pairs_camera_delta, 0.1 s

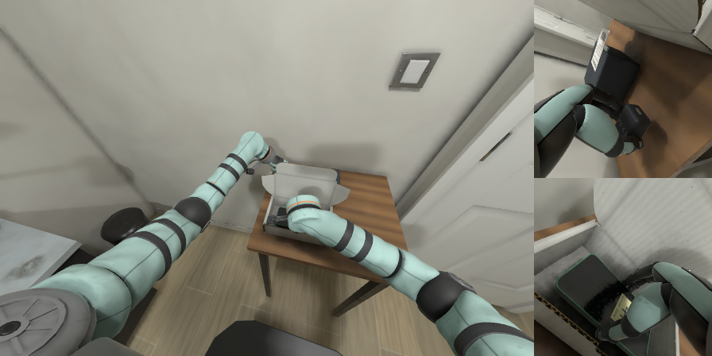R 104 135 589, 4 70 71, 26 -69 67, 65, tips 13 2 105, 17 79 106, 3 79 105. L 63 -12 719, 12 42 90, -97 -14 19, 30, tips 13 -17 104, 17 -59 105, 3 -59 105. Base. Camera 1352, -4 -70 -71

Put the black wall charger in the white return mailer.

R: position x=+0 y=+10 z=+10 rotation rx=+0.1 ry=-0.1 rz=+0.0 grip=-15 thumb thumb_x=+2 thumb_y=+33 thumb_z=-4 index index_x=-1 index_y=-24 index_z=-1 middle middle_x=+0 middle_y=-12 middle_z=-1 | L: position x=+0 y=+0 z=+0 grip=-15 thumb thumb_x=+2 thumb_y=-32 thumb_z=-11 index index_x=-1 index_y=+22 index_z=-7 middle middle_x=+0 middle_y=+13 middle_z=-4 | base forward=+0 left=+0 turn_left=+0.0
